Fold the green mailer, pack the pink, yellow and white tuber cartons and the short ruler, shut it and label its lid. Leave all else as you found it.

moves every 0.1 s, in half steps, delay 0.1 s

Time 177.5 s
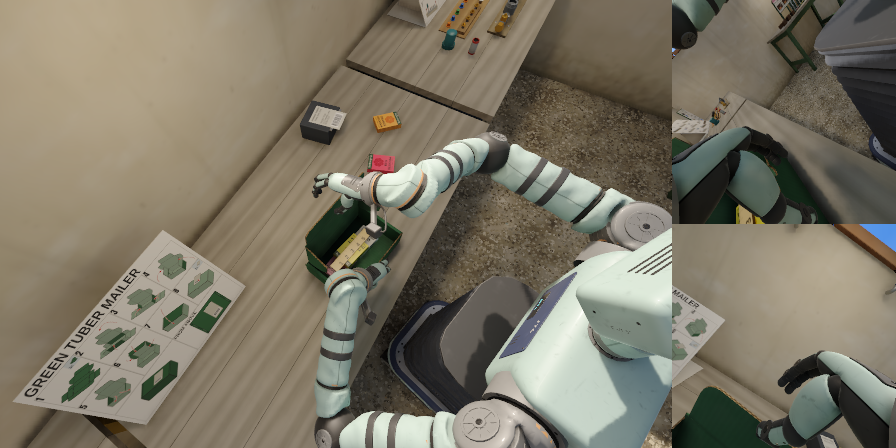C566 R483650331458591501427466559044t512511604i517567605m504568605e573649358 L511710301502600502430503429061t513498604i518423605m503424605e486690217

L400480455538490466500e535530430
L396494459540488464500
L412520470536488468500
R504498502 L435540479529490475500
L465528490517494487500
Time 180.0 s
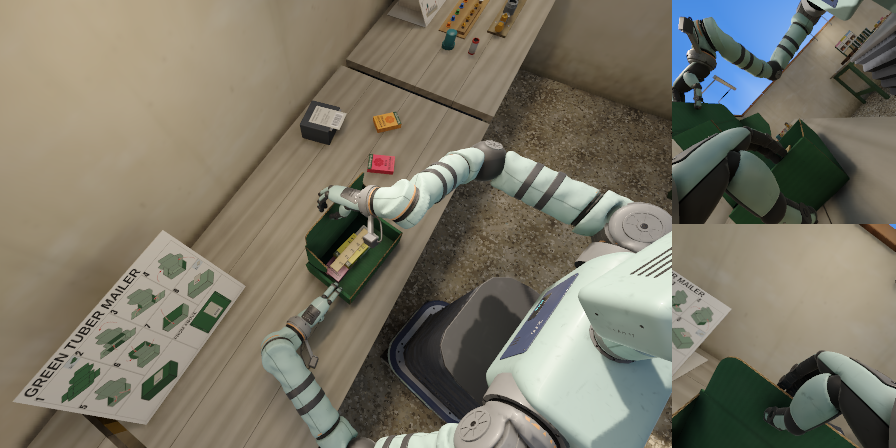C566 R483662331459591500427467559014t513526605i518552605m503552605e575657359 L482718291533583545450556434063t513498604i518422605m504422605e500703203

Rt500505500i500496500m500495500 Lm500506500
Rt500505500i500495500m500495500
Rt500505500i500495500m500495500 Li500507500m500506500
Rt500505500i500495500m500495500
Rt500505498i500497499m500498499
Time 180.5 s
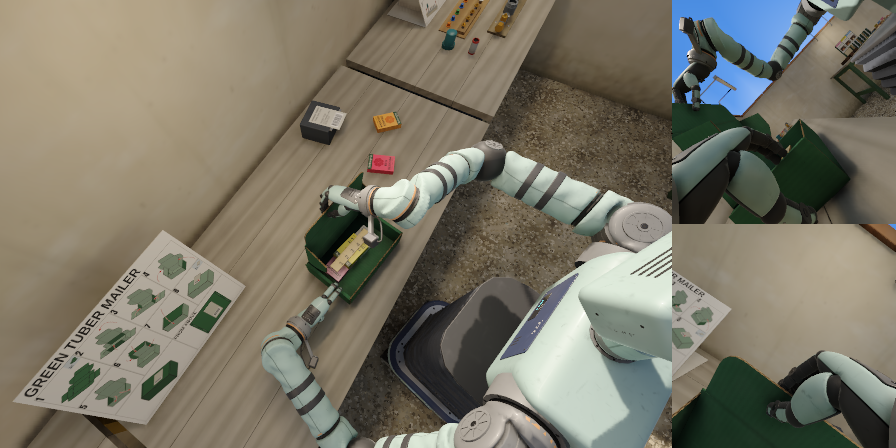C566 R483662331459591500427467559001t513532605i518546606m503545606e575657359 L482718291533583545450556434062t513498604i518423605m503423605e500703203

Rt501513494i499493496m500496497
Rt502520491i499489494m501494496
Rt502520491i499488494
Li500507501
Lm500506500
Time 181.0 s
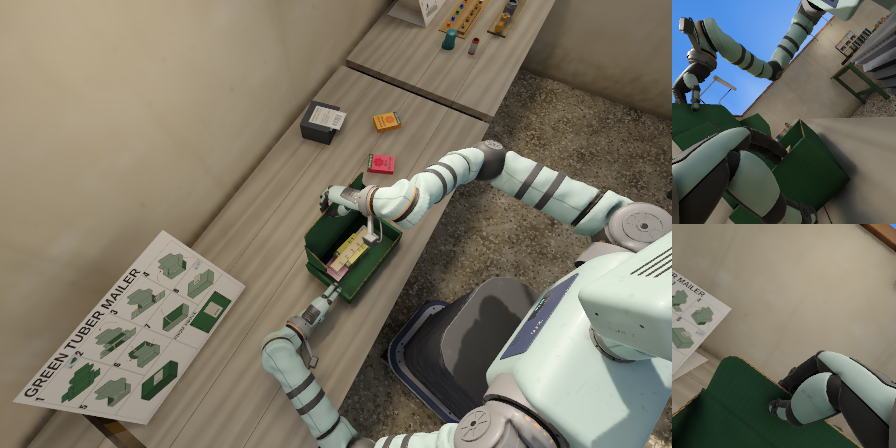C566 R483662331459591500427467559000t513534604i518545605m504544605e575657359 L482718291533583545450556434061t513498604i518423605m503423605e500703203

R504498500508500510500m500493496
R508500496521500527500
R514504493532500538500
R518512491538500546500
R517518489541500550500e522542509
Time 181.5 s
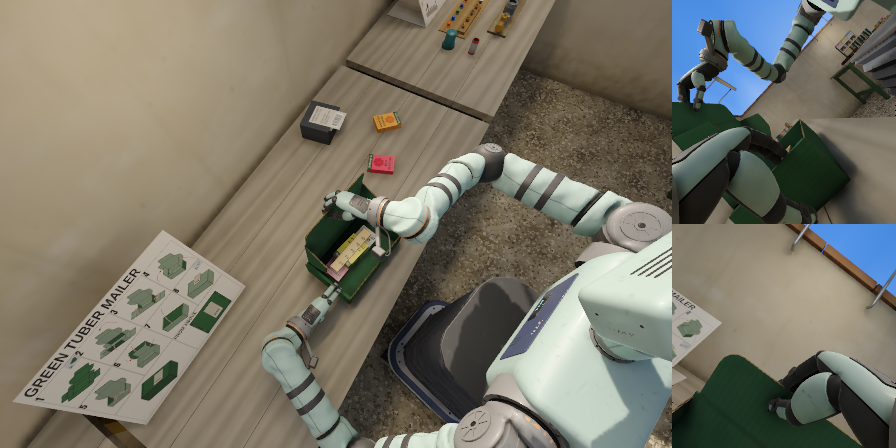C566 R484663330440579516437442551000t514535604i518546605m504544605e577661360 L482718291533583545450556434061t513498604i518423605m503424605e500703203

R515526489541500550500e520538505
R514536491538500548500t501517492i498485493e516540499
R512546491536500544500e514542495
R512554493534500540500t500515494i498484493m500491495e509542490
R512556493532500538500e507542484
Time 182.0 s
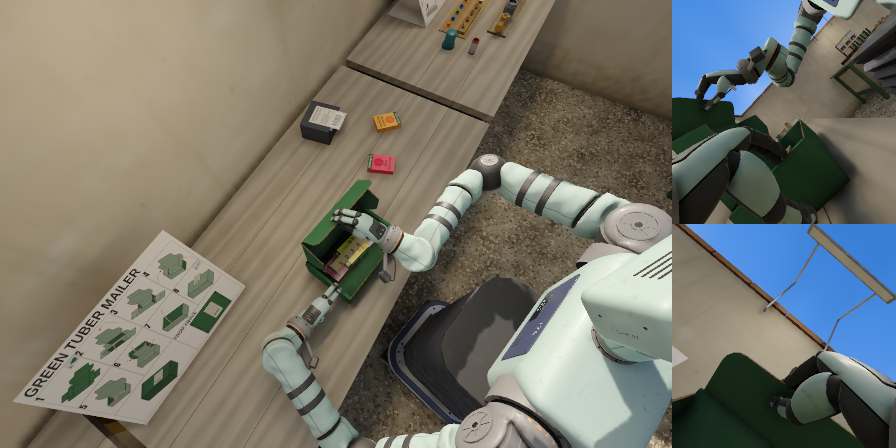C566 R488669327414534538472407522000t514538603i516547605m504547606e582672361 L482718291533583545450556434061t513498604i517424605m503424605e499703203

R514554491528500533500e505540480
R517552489517500521500e505536482
R527540483506500510500 L502506500
R544524468500500500500
R560522455494500492500t502518492i503488495 Lm501505500
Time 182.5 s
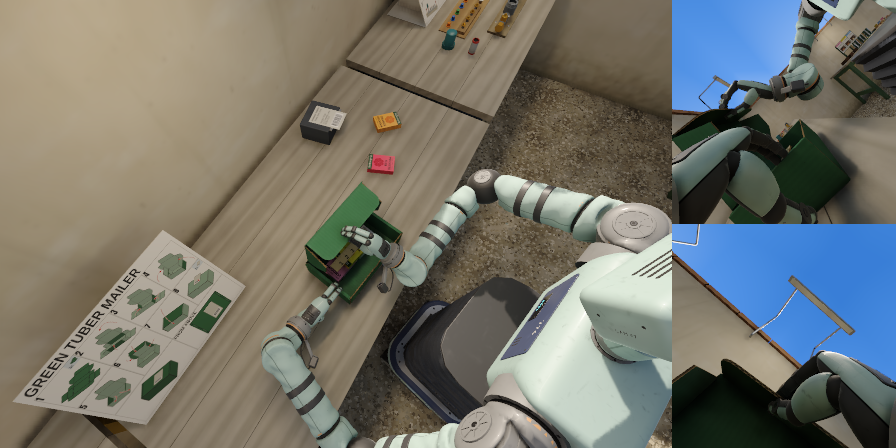C566 R493680322409508541493400505000t512534604i514545604m505546605e584682357 L482718291533583545450556434061t513498604i518423605m503424605e499703203

R564526451487500485500e524540491
R562534453483500479500e523542485 Lm501505501
R556544455481500475500i498489496m499489495e525548479
R540538466485500481500e521540479
R517522485 Lm500505500
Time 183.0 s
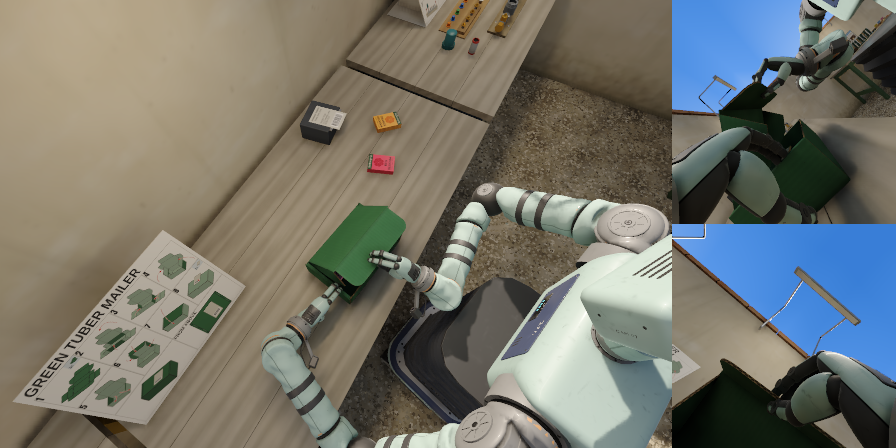C566 R510688309412526539479404517000t513534604i518545605m504547605e591694353 L482718291533583545450556434061t513498604i518424605m504423606e499703203

R502508500498500494500
hold
Li500507500
hold
Rt501511496i500494497m500494497
Rt500501500i500499500m500499500
Rt500499500i500501500m500501500
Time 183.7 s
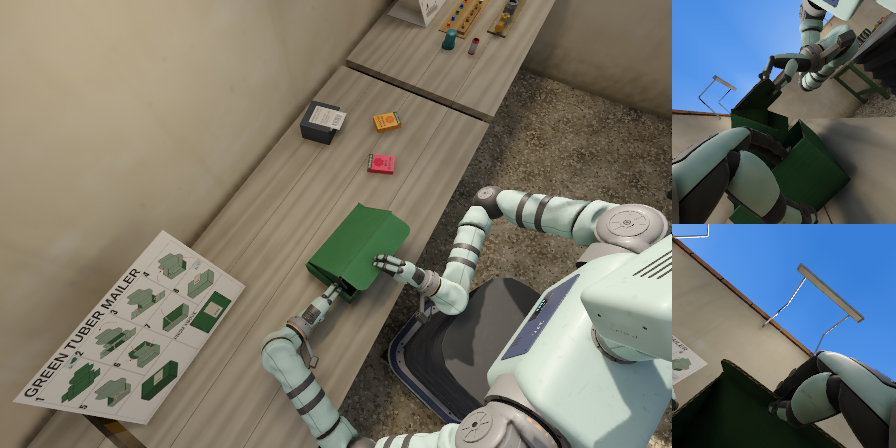C566 R512689307412528538477404518000t512533604i517544605m503547605e592696352 L482718291533583545450556434061t513498604i518424605m504424605e499703203

Rt500499500i500502500m500502500 Lm500504500
R498502504t500499500i500502500m500502500
Rt500498500i500502500m500502500
Rt501492499i500508499m500507499
Rt501486499i500515499m501514499
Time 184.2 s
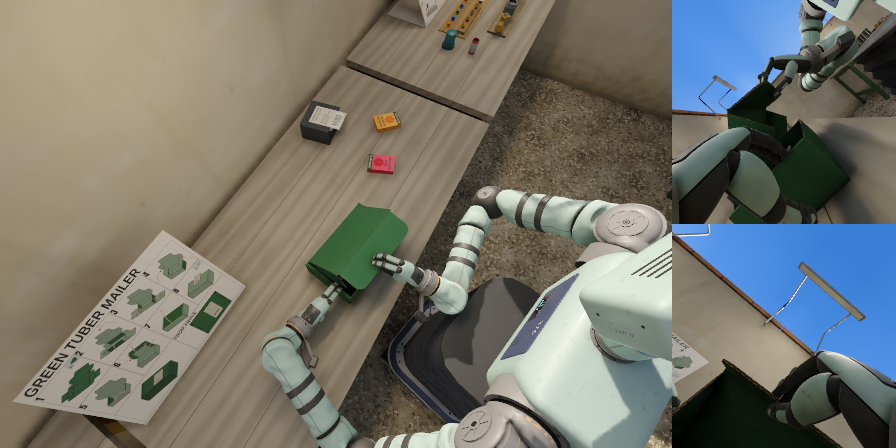C566 R511690308412529538476405519007t512530605i517548606m503551606e592696352 L482718291533583545450556434061t513498604i518424605m504423605e499703203

Rt501483499i500522498m501516498
Rt500482500i501526497m501519498
Rt500483501i501518500m501524497
Ri501507501m501521497
Rt500493500m500515498
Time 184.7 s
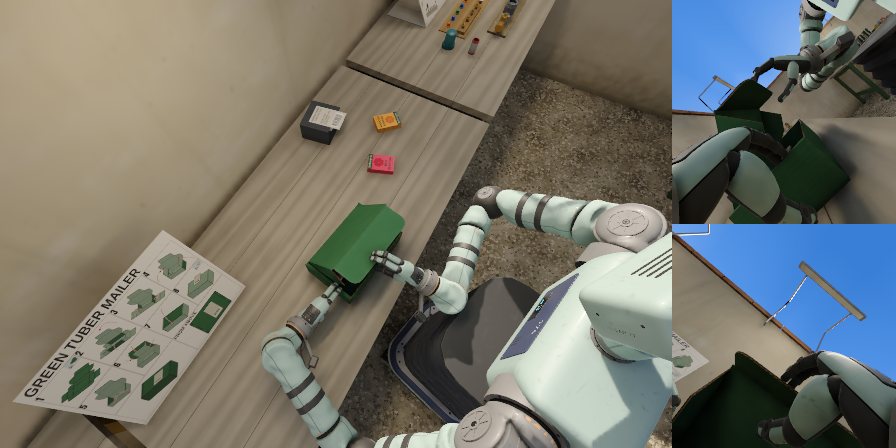C566 R511690308413530538476405519055t513509604i517577603m504576604e592696352 L482718291533583545450556434061t513498604i518424605m503423605e499703203

Ri500497501m499499501
Ri500497501m499491503
Ri500496501m499489503
R494484506496500496500m500493502
R481454517489500487500m500496501
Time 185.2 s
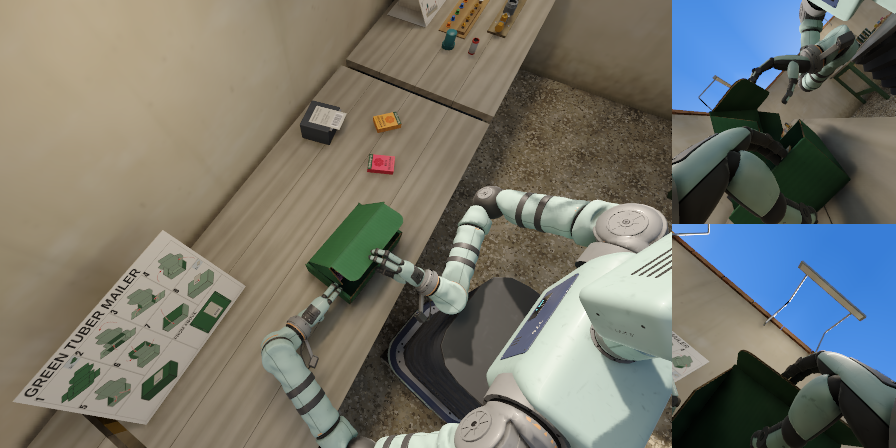C566 R511690308412530538476405519064t513502605i518578605m503580604e592696352 L482718291533583545450556434061t513498604i518424605m503423605e499703203

R469430526483502479500e479466513 Li500506501
R465422530481500475500e473462511
R473424523477500473500i500501500e472472501
R488430509472500469500e471490479
R494440506470500463500e466500462
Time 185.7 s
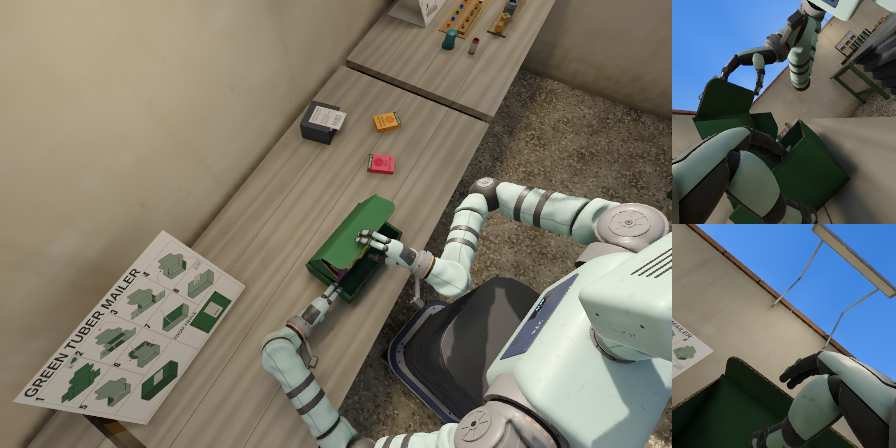C566 R504674314421552532458416534061t513502604i518575606m503576605e587689354 L482718291533583545450556434062t513498604i518423605m503423605e499703203

R481450519464500454500e456496452 Li500507500
R467464528457500448500e448472461
R463484530455500446500e451444484 Li500507500
R463498530457500446500e460424508
R465510528461500444500e469412522
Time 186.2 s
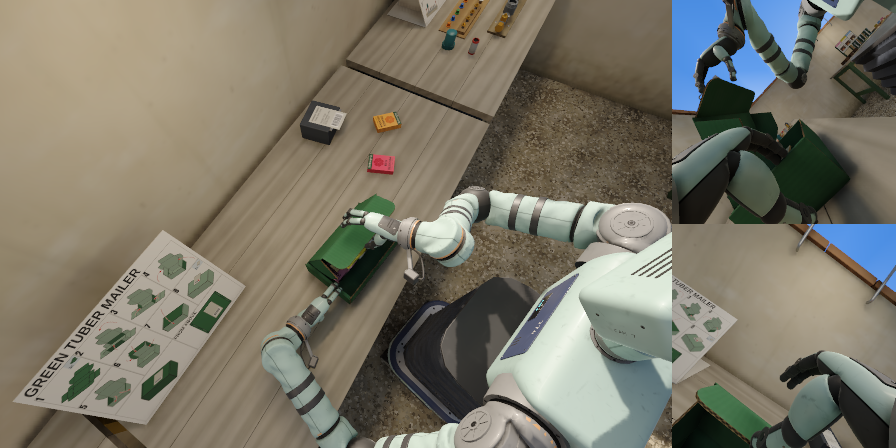C566 R498665318453588505429459557062t513502604i518576606m503576605e575683345 L482718291533583545450556434061t513498604i518423605m503423605e499703203

R469518524465500440500e473398523
R475522517471498437500e473390513
R479526513479496435500e470390491 Li500507501
R480530509485496433500e460396458
R486522505489496446500e461424440 Lm500505500
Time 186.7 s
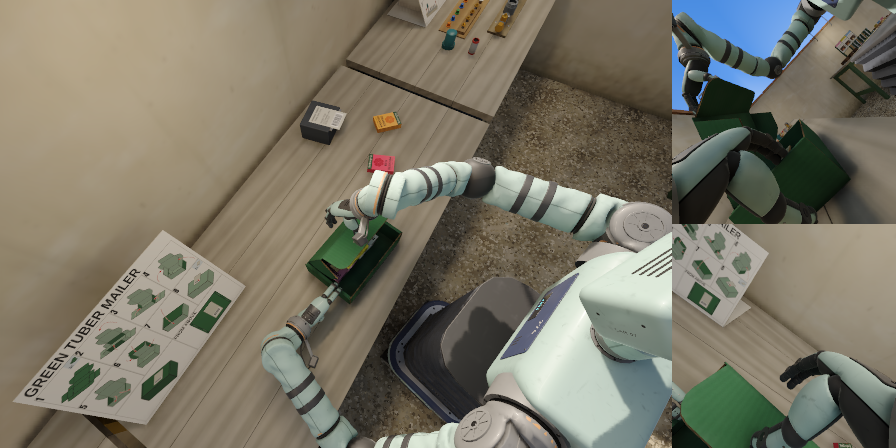C566 R491671322511597476423523559062t513502604i518576606m503576605e566655347 L482718291533583545450556434061t513498604i518423605m503423605e500703203

R496508504497498474500
R502500504
Li499508500
R504500504500502502500
Li499508500
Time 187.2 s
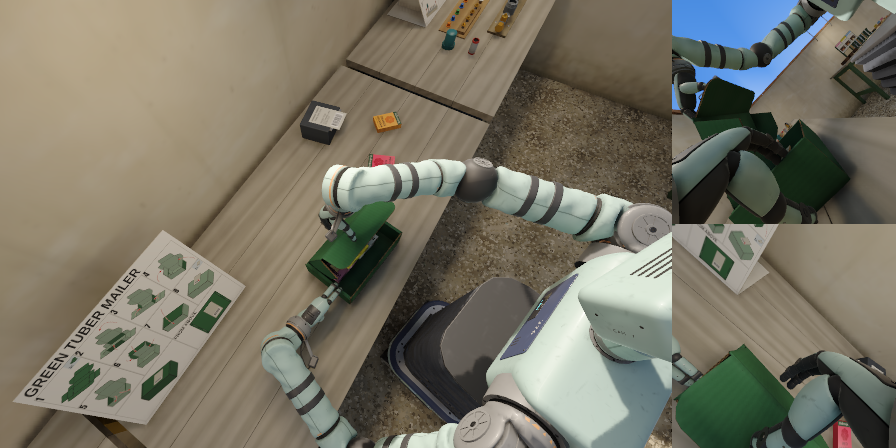C566 R490674323535590472430544556062t513502604i518576606m503576605e561645339 L482718291533583545450556434061t513498604i518423605m503423605e499703203

R500498500
hold
hold
R515512489502500504500
R529528477506500508500 Li500508501
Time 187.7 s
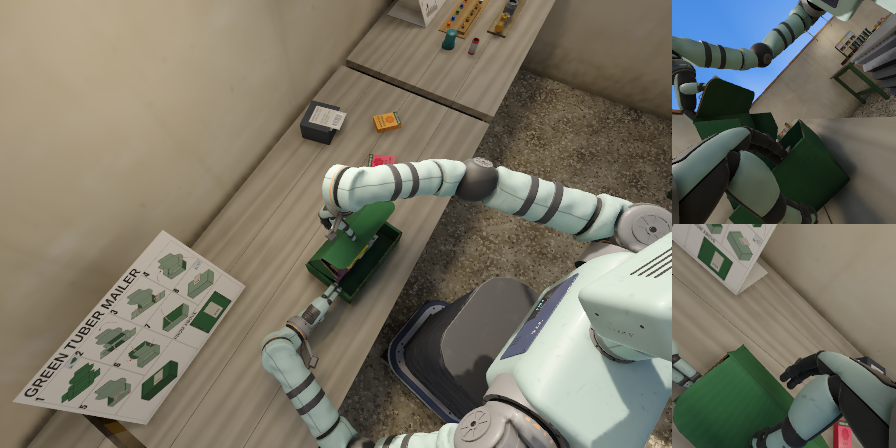C566 R490674323534590472430544557062t513502604i518576606m503576605e561645339 L482718291533583545450556434061t513498604i517424605m503424605e499703203

R535532474506498508500
R535532474508498510500 Li501508501
R537536470517500519500t500501500e524530533
R540542468523500529500 Lm501505501
R542548468528500535500
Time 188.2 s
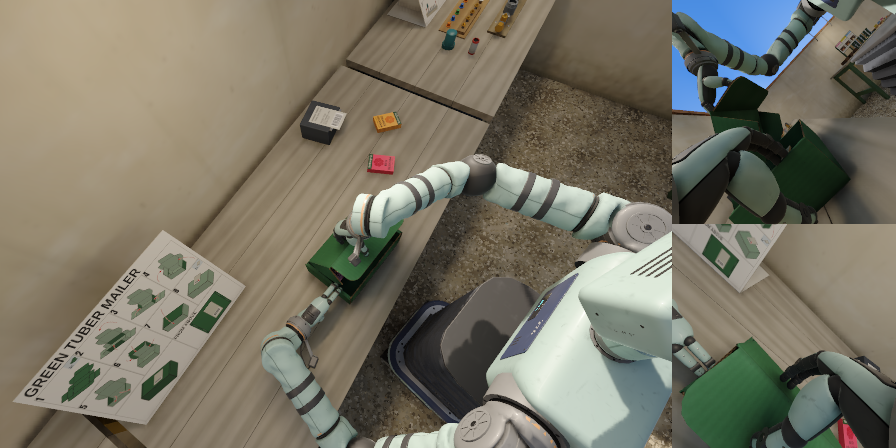C566 R498683316523596482426529560062t512501604i518576606m503576605e567655348 L482718291533583545450556434061t513498604i518423606m503424605e499703203

R539548470530500537500 Lm500505501
R527538479530500537500
R517528487528500535500
R508520496526500531500 Li499507500
R500516502521500527500
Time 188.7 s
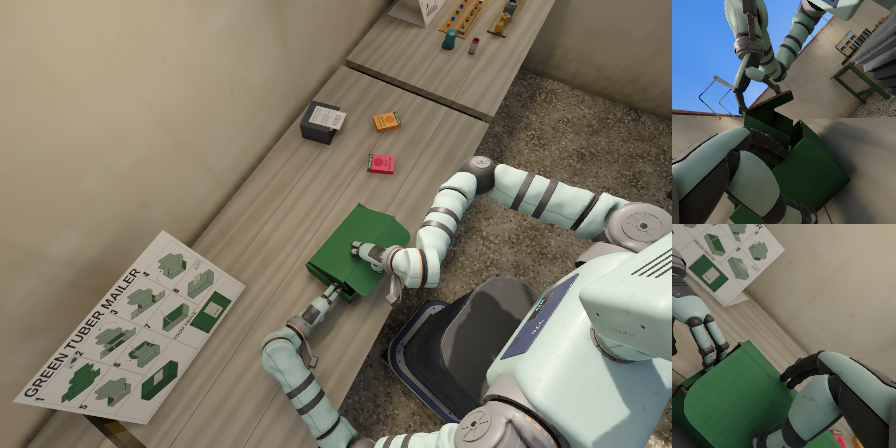C566 R505695310489599510423485562062t512502604i518576606m503576605e571663353 L482718291533583545450556434061t513498604i518424606m504424606e499703203

R494516506517500521500 Lm500505500
R491516510513500515500
R483514515502500502500t501502501
R477512521491500488500t501503501 Li500507500m500504500
R475510523489500487500t501505501
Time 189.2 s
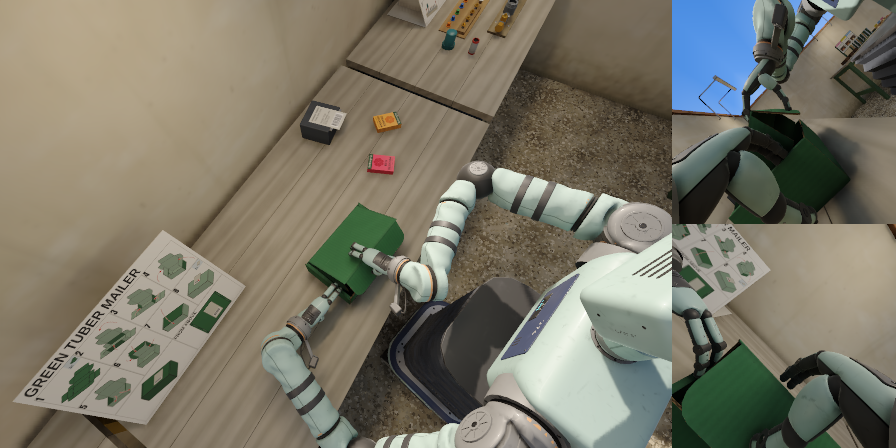C566 R503699312473594522427465559064t512499604i518576606m503576605e572666352 L482718291533583545450556434061t513498604i517424605m503424606e499703203

R479510519492500490500
R489506513t501508501
Rt501509501
R498498504t501509501
Rt501509500
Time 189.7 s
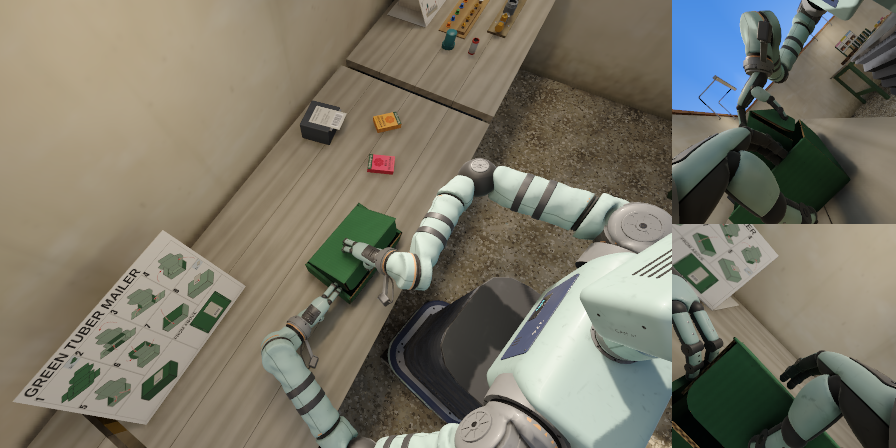C566 R499702315480597516424475560065t512499604i518576606m503576605e572665353 L482718291533583545450556434061t513498604i517424605m503424605e499703203

Rt501509500
hold
Rt501507500 Li501506501m501504500
hold
hold
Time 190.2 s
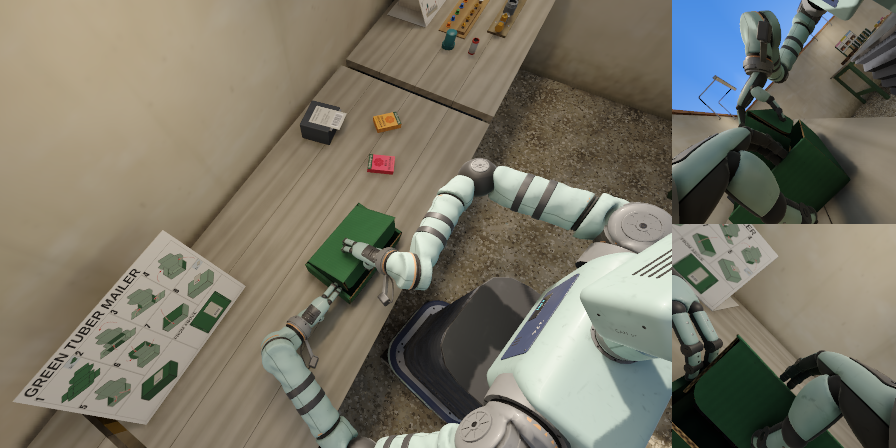C566 R499701315480597516424475560061t513503604i518576606m503576605e572665353 L482718291533583545450556434061t513498604i518424605m503424605e499703203

hold
R502506502504500504500
R504514502508500508500t501504501
R506516502508500510500
R506514500509502512500 Li500507500
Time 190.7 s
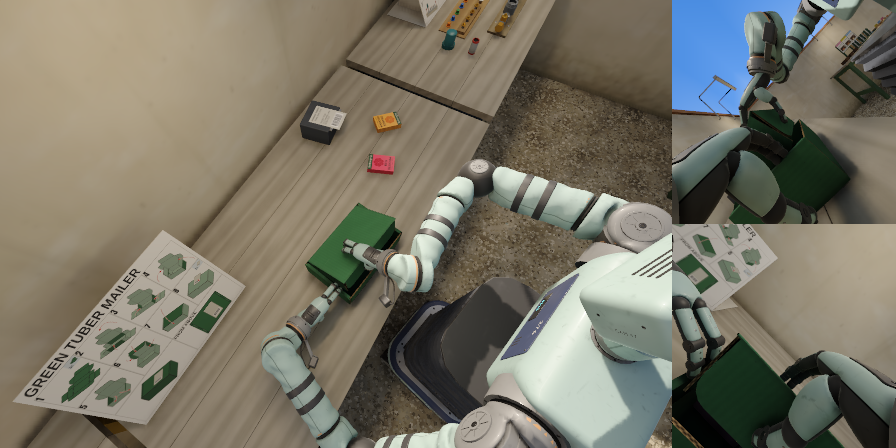C566 R499703315477596519425471559060t513504604i518576606m503576605e572666353 L482718291533583545450556434061t513498604i518423605m504423605e499703203

R506512498508502510500t501504501
R506512498506500508500t500503501 Lm500504500
R506510498506500508500t500503500
R508508498504500506500t500503500
Rt500502500i500499500m500499500
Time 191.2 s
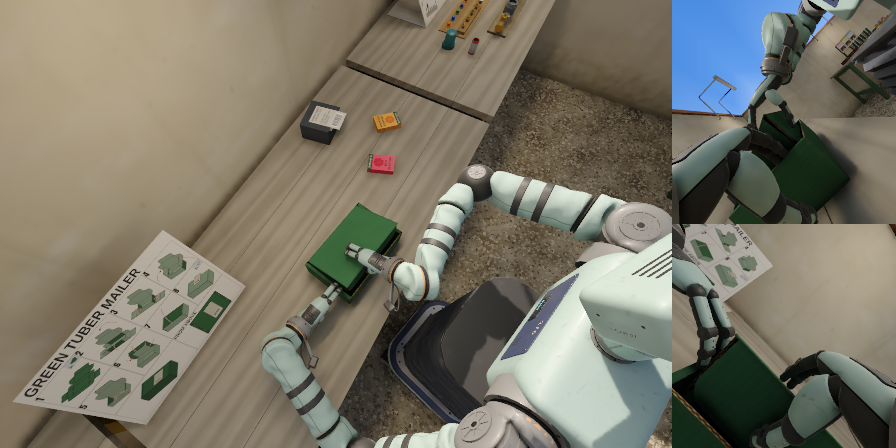C566 R501706314469592525428460557061t513503605i518576606m503576605e573670352 L482718291533583545450556434061t513498604i518424605m504424605e499703203

Rt499505500i500496500m500497500
Li499507501
Ri500496500m500497500
Rt500504500i500497500m500498500 L502504498t500497500i500505500m500502500
Rt500501500i500499500m500499500 L498492494t500491500i500501500m500501500
R502498500t500499500i500501500m500501500 L489476487496498502500t500496500i500502500m500502500
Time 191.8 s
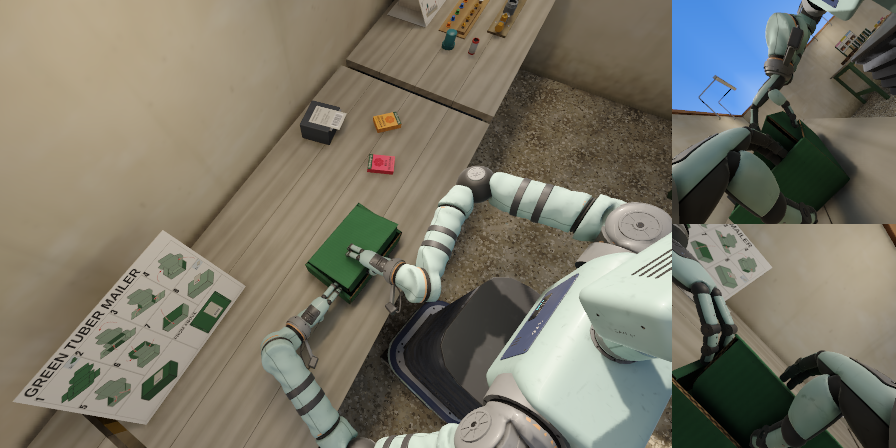C566 R501707314468591525429459557060t514503605i518575605m503576605e573671352 L482718291533583545450556434060t513496604i518423605m503423605e499703203

R510496494498500498500t500499500i500502500m500502500 L475458473492488502500t500494500i500504500m500503500
R517496485496500492500t500499500i500503500m500503500e498500498 L464446466484476503500t500493500i500507500m500505500
R521496483489500485500t500499500i500503500m500503500e498498498 L465450476476464505500t500498500i500502500m500502500
R523500483483500479500i500502500m500502500 L469462489470454505500t500497500i500505500m500505500
R523508485483500479500 L472470497466448506500i500505500m500505500e483460473
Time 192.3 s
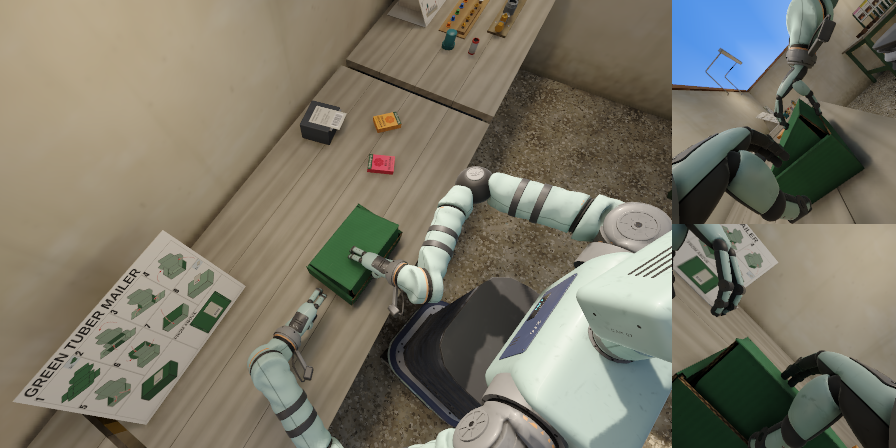C566 R504707311476595520426469559068t514500605i518580605m503581605e573671352 L473707284522590537465543417047t513488604i518429605m504427605e496695195

R521514485485500481500 L474474501466448508500e479456481
R519518487485500483500m500498500 L474474503466448508500t499500500i500501500m500502500e471446489
R515518489487500487500m500497500 L474474503466448506500t501486498i500508499m500504499e466440500
R512518493492500490500 L474474505468448506500t500499500i500501500m500502500e465440512
R508516498496500494500m500496500 L474476505470452505500t501494500i500505500m500503500
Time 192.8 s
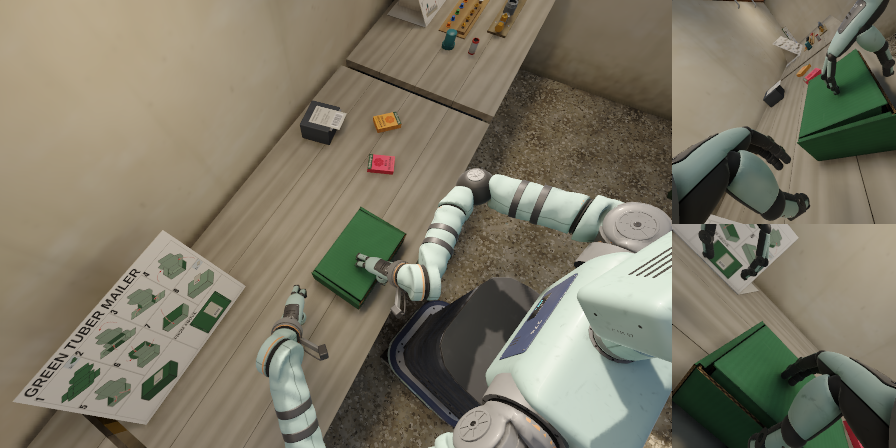C566 R509712307491599507422489562070t513499604i518581605m503582605e574673351 L464701284503599511510511401034t513482604i518437605m504433605e489681190

R504510500 L486484503480470505500t500506501i500497501m500500501
L498492500i500498500
Rm500497501
hold
Rm500496501
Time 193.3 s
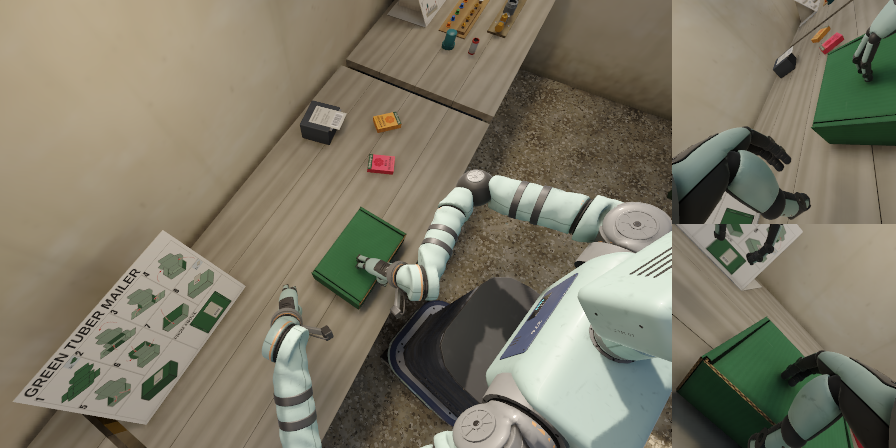C566 R509713307493600506422490562069t513499604i518581605m503581605e574675351 L461699284500600500528500404038t513486605i518435605m504434606e484673193

Rm500496501
R504496500t499503500i500497500m500495501
R504476500t499509500i500491500m500491500
R506452504t499512500i500487500m500488500
R523438527t500511500i500488500m500489500
R543436554500496498500t500508500i500495500m500497500
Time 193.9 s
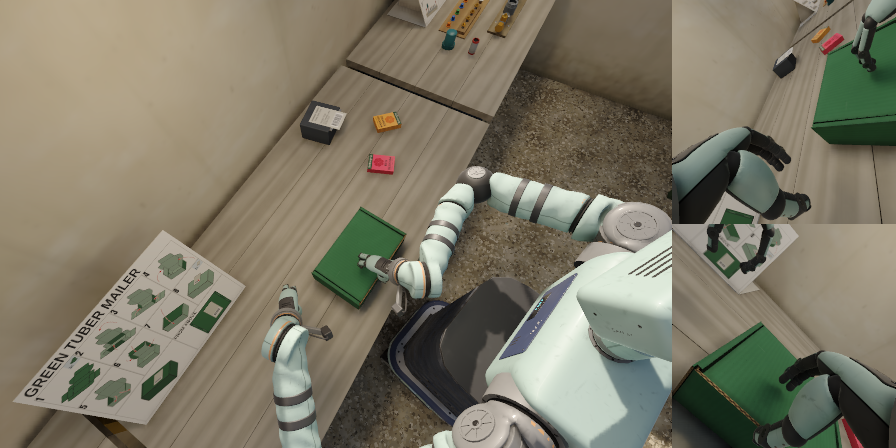C566 R510707308493600506422491562050t513508605i518570605m503571605e574672352 L461699284500600500528500404039t513486605i518435605m504434606e484673193

R552454574498492498500t501500500m500499500
R556476585498490498500t500502500i500497500m500498500
R559488591500488498500t501513498i499489499m500493499
R558494589500486496500t500501500i500499500m500498500
R558498589500486496500i500502500m500499500
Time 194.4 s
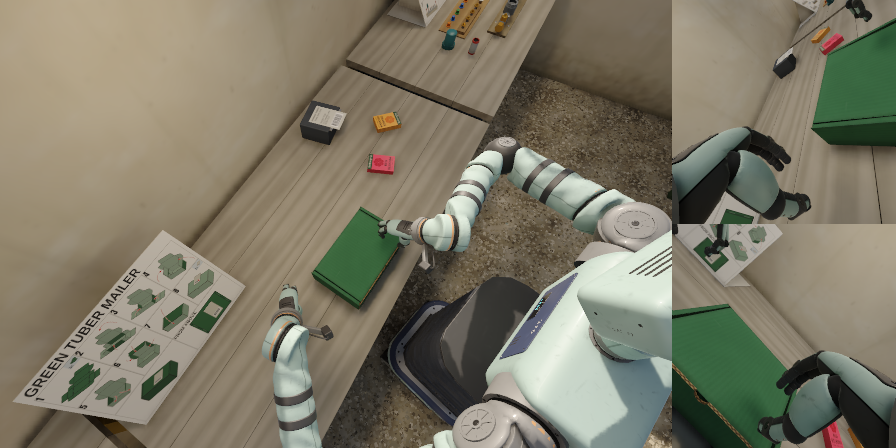C566 R525699330494600504416493554033t513518604i518561605m503565605e592668370 L461699284500600500528500404039t513486605i518435605m504434606e484673193

R558498589500486496500
R558498589500486496500
R556498589500488498500
R557498591498488498500
R558498589498486496500
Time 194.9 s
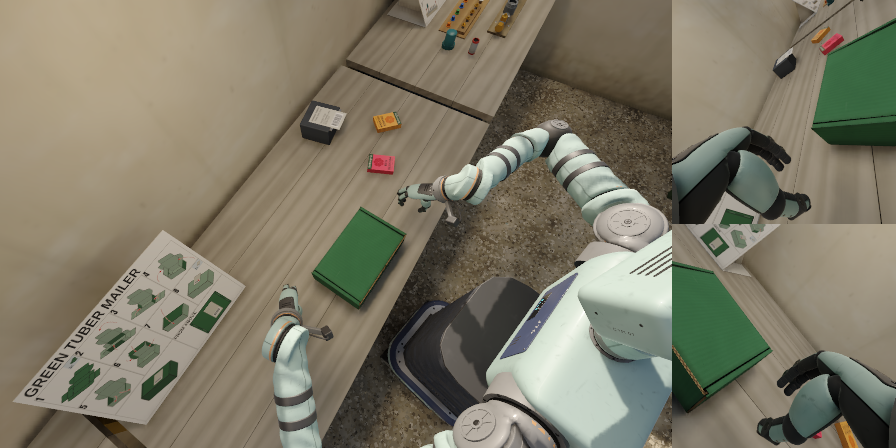C566 R540699354496600502410495543040t513513605i518565605m503565605e624667381 L461699284500600500528500404039t513486605i518435605m504434606e484673193

R556498589500486496500
R556498589500486498500
R556500587500486498500 L502498498
R556500587500486498500
R556498587500486496500
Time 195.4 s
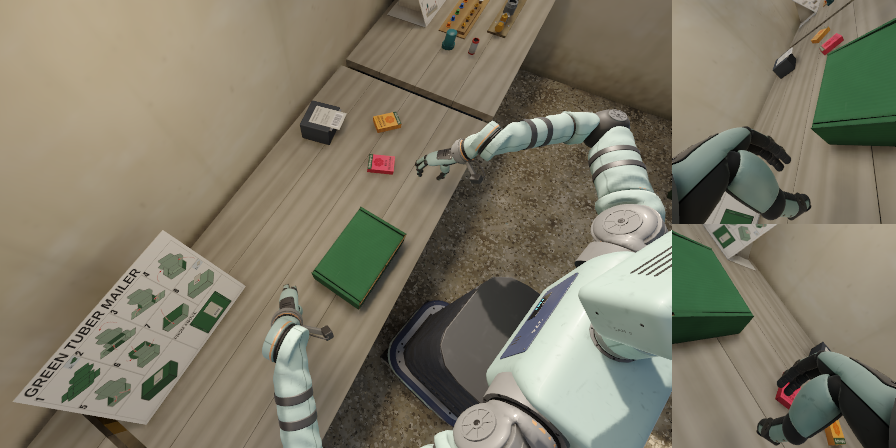C566 R556699379499600501405498530040t513513605i518565605m503565605e650659380 L461699284500600500528500404039t513486605i518435605m504434606e484673193

R554498581500488496500
R533498550500492498500
R511498515
hold
hold
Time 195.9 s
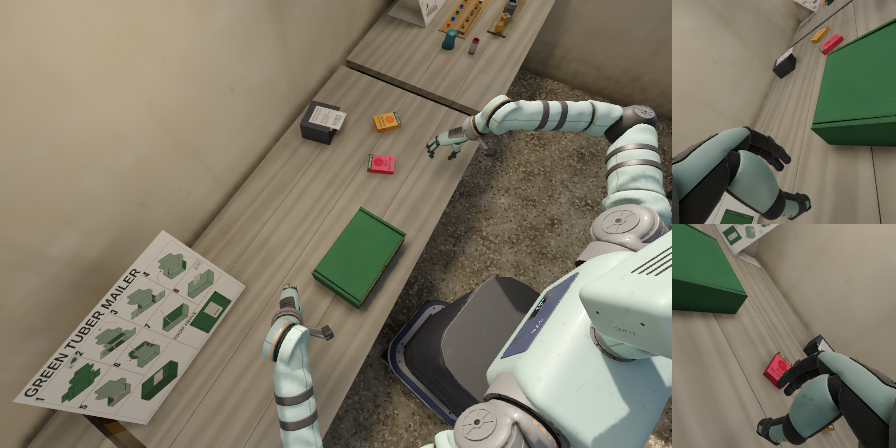C566 R564699393500600500403500523040t513513605i518565605m503565605e660653378 L461699284500600500528500404039t513486605i518435605m504434606e484673193

hold
hold
R500498496
hold
hold
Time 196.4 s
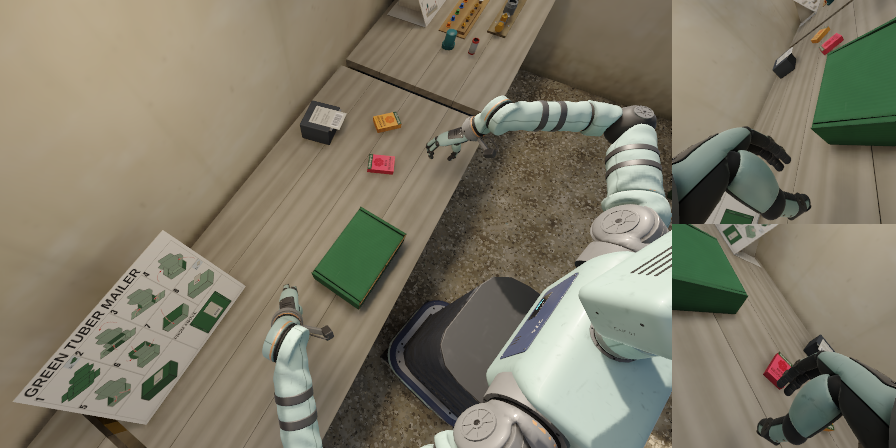C566 R564699393500600500403500523040t513513605i518565605m503565605e660653378 L461699284500600500528500404039t513486605i518435605m504434606e484673193

hold
B501497503
B506487511
B512473522
B517461532
B521453538
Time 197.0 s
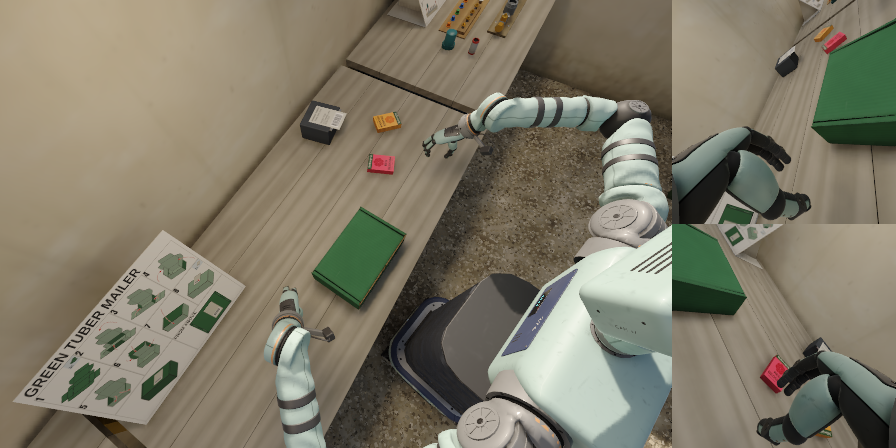C566 R561698396501600501402500519040t513513605i518565605m503565605e657654386 L461699283500600501531501405039t513486605i518435605m504434606e488673195

B523450541
B523451541
B520456536
B516466528
B509479517
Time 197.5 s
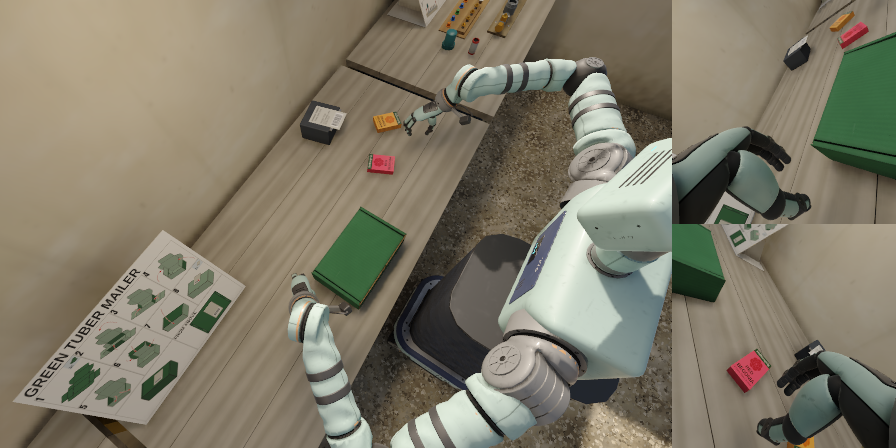C566 R549700418500600500400500505040t513513605i518565605m503565605e645654420 L467699293500600499545500411039t513486605i518435605m504434606e507673206

hold
hold
hold
hold
hold
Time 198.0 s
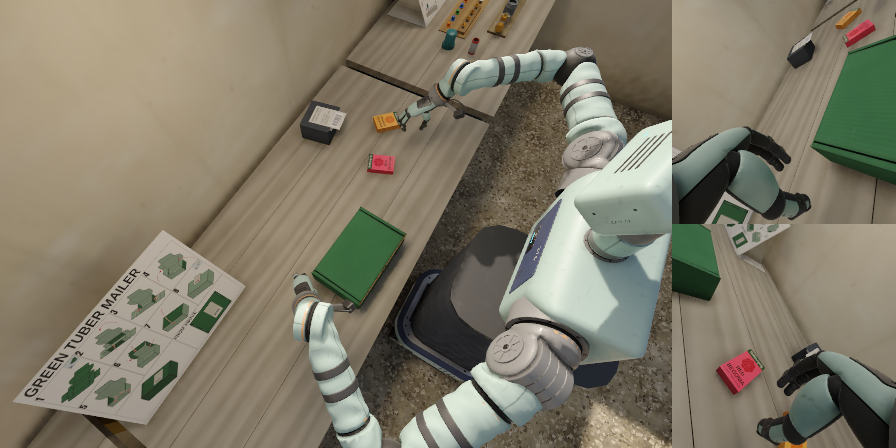C566 R546699420500600501400500502040t513513605i518565605m503565605e642653427 L468699292500600500548500412039t513486605i518435605m504434606e510673208

hold
hold
hold
hold
hold
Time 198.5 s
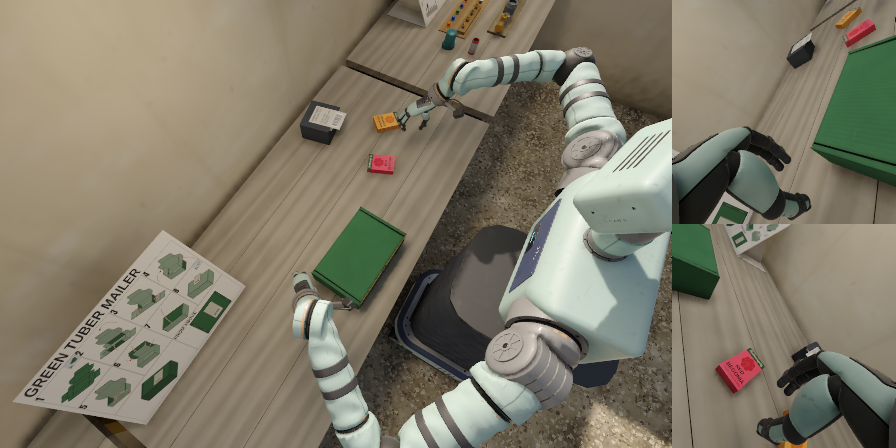C566 R546699421500600500400500502040t513513605i518565605m503565605e642654427 L468699293500600500548500412039t513486605i518435605m504434606e510673208

R461494516503510512500
R422492534505518524500
R408492539505520528500
R408490537505522530500
R408490535506524532500
